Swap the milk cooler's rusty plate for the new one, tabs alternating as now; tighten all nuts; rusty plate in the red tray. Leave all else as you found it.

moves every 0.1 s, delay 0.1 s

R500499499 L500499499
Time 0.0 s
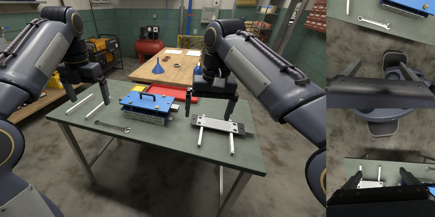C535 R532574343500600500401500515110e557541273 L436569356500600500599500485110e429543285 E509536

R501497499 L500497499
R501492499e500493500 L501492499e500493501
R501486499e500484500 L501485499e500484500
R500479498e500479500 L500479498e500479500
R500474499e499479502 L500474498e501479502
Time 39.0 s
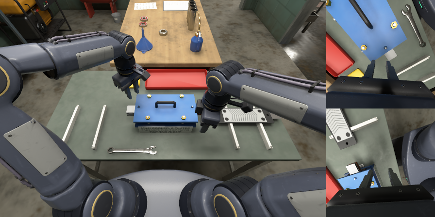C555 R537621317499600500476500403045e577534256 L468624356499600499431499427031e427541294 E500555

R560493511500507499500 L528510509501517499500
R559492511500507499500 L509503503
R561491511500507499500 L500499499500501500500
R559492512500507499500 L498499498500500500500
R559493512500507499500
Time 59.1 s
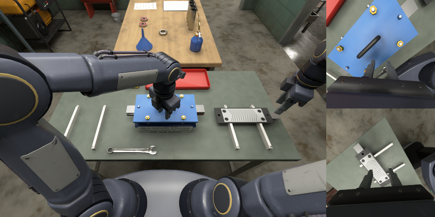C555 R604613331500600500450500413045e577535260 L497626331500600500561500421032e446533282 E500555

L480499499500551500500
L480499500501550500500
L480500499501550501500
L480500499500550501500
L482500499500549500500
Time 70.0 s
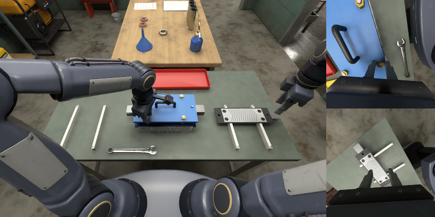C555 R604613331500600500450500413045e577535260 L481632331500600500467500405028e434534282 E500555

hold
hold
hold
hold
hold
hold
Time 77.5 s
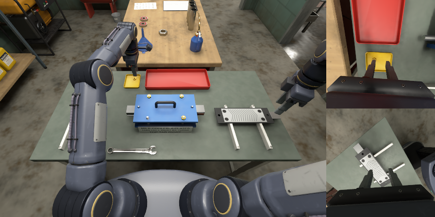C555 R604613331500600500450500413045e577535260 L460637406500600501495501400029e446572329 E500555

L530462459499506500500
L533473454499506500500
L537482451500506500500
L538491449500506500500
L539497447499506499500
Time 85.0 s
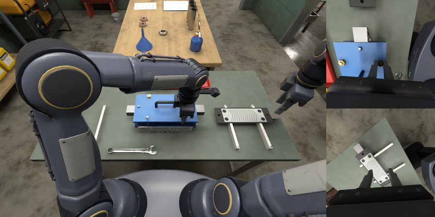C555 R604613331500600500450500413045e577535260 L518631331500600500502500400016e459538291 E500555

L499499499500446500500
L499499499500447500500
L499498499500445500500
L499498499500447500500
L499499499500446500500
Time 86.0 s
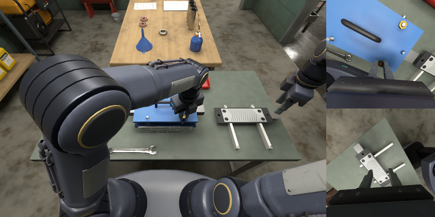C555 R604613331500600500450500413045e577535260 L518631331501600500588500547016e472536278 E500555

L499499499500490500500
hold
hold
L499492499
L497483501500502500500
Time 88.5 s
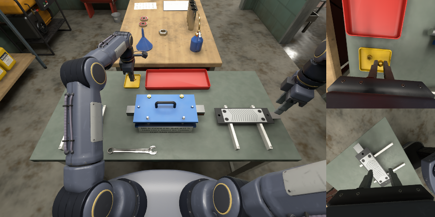C555 R604613331500600500450500413045e577535260 L454648405500600500500500400016e442572329 E500555

L500500499
hold
L500500499
L501500499
hold
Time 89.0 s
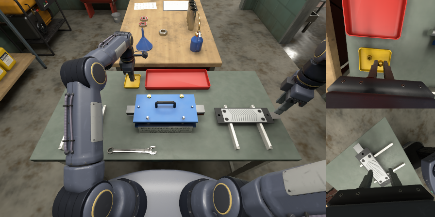C555 R604613331500600500450500413045e577535260 L454649405500600500500500400016e442572329 E500555

hold
hold
L499507499
L499515499
L499517499
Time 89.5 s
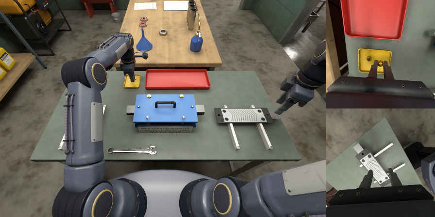C555 R604613331500600500450500413045e577535260 L454651405500600500500500400016e442573329 E500555

L500515499
L500511499
L499506499500500500510
L499502499
hold
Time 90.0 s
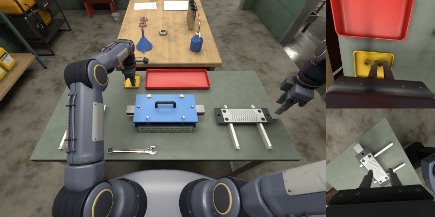C555 R604613331500600500450500413045e577535260 L454657405500600500500500400016e442575330 E500555

hold
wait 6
L499498499
hold
hold
hold
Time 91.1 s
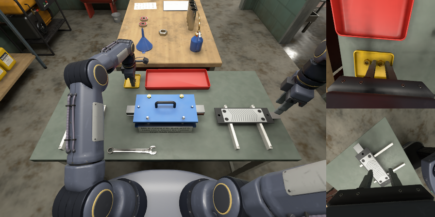C555 R604613331500600500450500413045e577535260 L454657405500600500500500400026e442575330 E500555

L500491499
L502480497500501500503
L512466490500504500500
L523457483500506500500e511472483
L530453478500507501500
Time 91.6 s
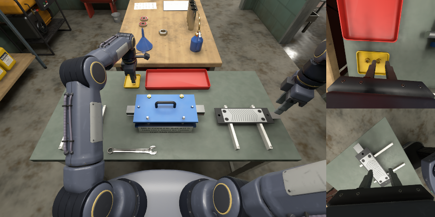C555 R604613331500600500450500413045e577535260 L458647402500600500496500400026e443571328 E500555

L533457475500508500500
L536465473500508500500
L541471470500508500500
L545481467500508500500
L547490466500508500500
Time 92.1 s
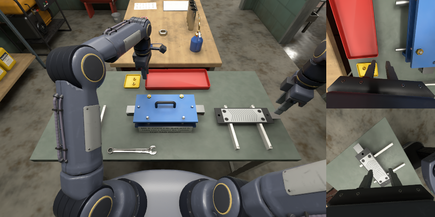C555 R604613331500600500450500413045e577535260 L478627388500600501481501402029e449555317 E500555

L548496465499508500500
L549498465499508500500
L547499466500508499500
L547500465500508499500
L544504467500507500500
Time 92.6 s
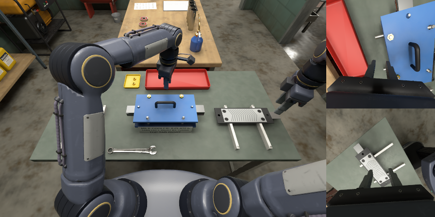C555 R604613331500600500450500413045e577535260 L505626369500600500466500406029e458549309 E500555

L540509471500507500500
L524513482500505500500
L506514494
L499511499
L498505500
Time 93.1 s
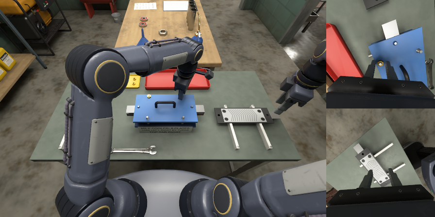C555 R604613331500600500450500413045e577535260 L518632360499600501459500409029e466549306 E500555

hold
hold
L499499499
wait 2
L500499502
L503499505
L509500502
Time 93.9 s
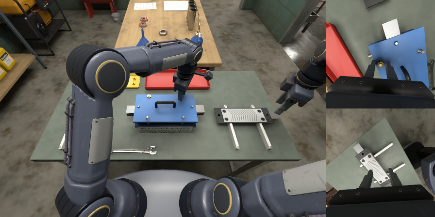C555 R604613331500600500450500413045e577535260 L518632360500600501459500409029e466550307 E500555

L514499499
L516499505
L511499515
L498499519501500499500
L487500514
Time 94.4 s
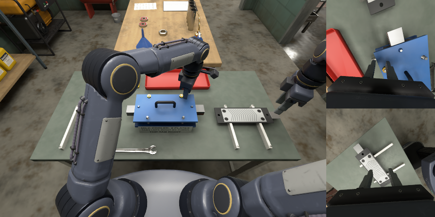C555 R604613331500600500450500413045e577535261 L524632363499600500459499409029e471554310 E500555

L478500509
L476500503
L482501491
L487501482
L501500479
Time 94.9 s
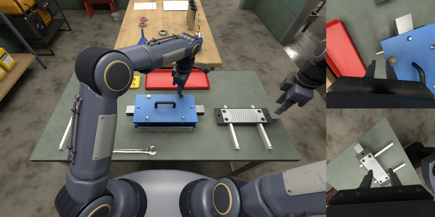C555 R604613331500600500450500413045e577535259 L517632367500600501460501409029e466552310 E500555

L512500483
L521500487
L522500494
L516500505
L509499515
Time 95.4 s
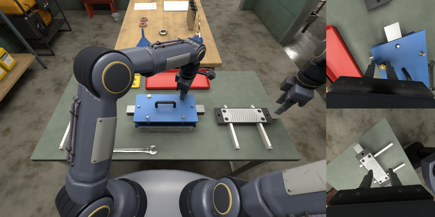C555 R604613331500600500450500413045e577535261 L522633360499600500459499409030e468551309 E500555

L497499518
L487499513
L478500509
L475500503
L481501492
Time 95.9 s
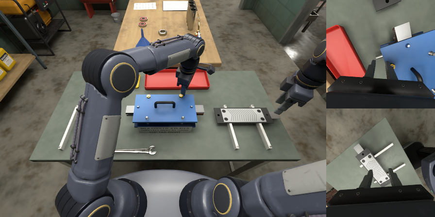C555 R604613331500600500450500413045e576535260 L521632367501600501459501409028e468554311 E500555

L487501481e494490490
L501500480
L511500483
L511500487
L503500491
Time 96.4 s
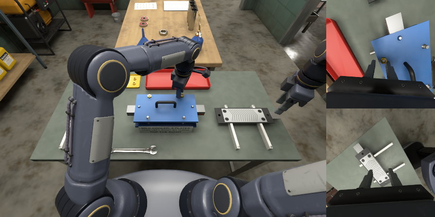C555 R604613331500600500450500413045e577535260 L518632362499600500459500409029e466550308 E500555

L498499495
hold
hold
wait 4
L498500499
hold
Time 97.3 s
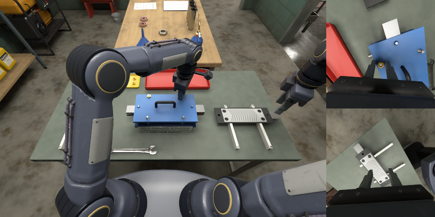C555 R604613331500600500450500413045e577535260 L518632360500600500459500409029e466549307 E500555

L499499499
hold
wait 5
L499497499500484500500
L499495499500471500471
L499495499500479499500
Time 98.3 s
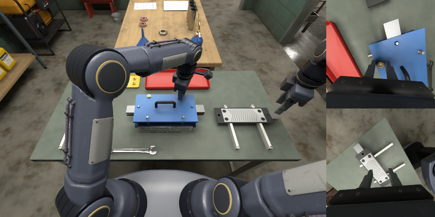C555 R604613331500600500450500413045e577535260 L518632360500600500468500405029e466549306 E500555

hold
L499499499500499500500
hold
hold
hold
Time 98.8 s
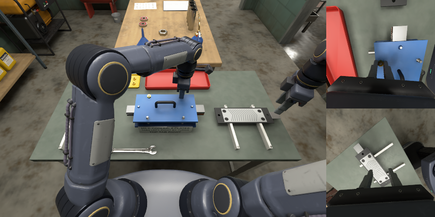C555 R604613331500600500450500413045e577535260 L518631360500600500486500401016e467548305 E500555

hold
L499500499500478500500
L499499499500455500500
L499499499500446500500
L499499499500447500500
L499499499500445500500
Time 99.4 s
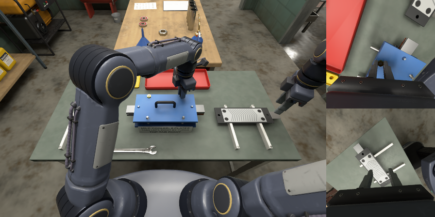C555 R604613331500600500450500413045e577535260 L518631360500600500547500412016e470548303 E500555

L499499499500445500500e516499489
L499498499500446500500
L499498499500446500500
L499499499500447500500
L499499499500446500500
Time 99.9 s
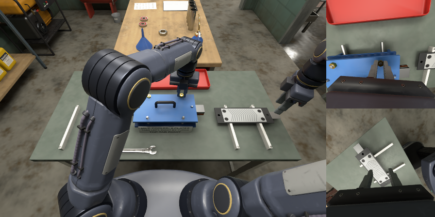C555 R604613331500600500450500413045e577535260 L518631360500600500600500494016e477547297 E500555

L499499499500445500500
L499499499501449500500
L499499500501470500500
L499499499500489500500
hold
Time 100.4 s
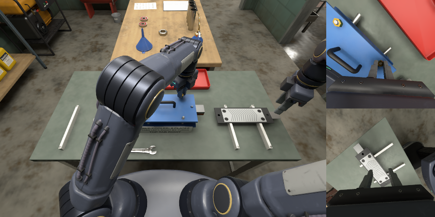C555 R604613331500600500450500413045e577535260 L518630360500600500575500566016e484548293 E500555

hold
L499491499
L495485502500503500500
L478488516500519499500
L459495530500537500500
